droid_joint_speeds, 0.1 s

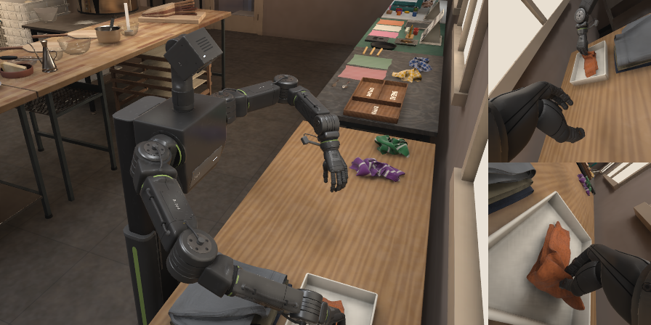R joints 71 43 -98 65 124 -38 -84, 604 -228 878, 25 -5 -97, 19 98 0, 2, tips 13 29 105, 18 43 106, 7 44 106, -11 40 103, -23 40 92. L joints 92 70 -97 118 90 -48 -2, 475 212 1062, 0 0 -100, -65 76 0, 44, tips 13 -11 105, 18 -68 106, 3 -68 106, -11 -68 102, -23 -70 92. Torso joints 804. Base. Camera 698 -1024 1836, -35 80 -49, 91 41 1

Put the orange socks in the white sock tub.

[-0.04, 0.02, 0.02, 0.00, 0.00, 0.01, -0.04, 1.00, 0.000, 0.000, 0.000, 0.000, 0.000, 0.000, 0.000, 0.000, 0.000, 0.000, 0.000, 0.000, 0.000, 0.000, 0.000, 0.00, 0.00, 0.00, 0.00, 0.00, 0.00, 0.00, 0.44, 0.000, 0.000, 0.000, 0.000, 0.000, 0.000, 0.000, 0.000, 0.000, 0.000, 0.000, 0.000, 0.000, 0.000, 0.000, 0.000, 0.000, 0.000, 0.00]
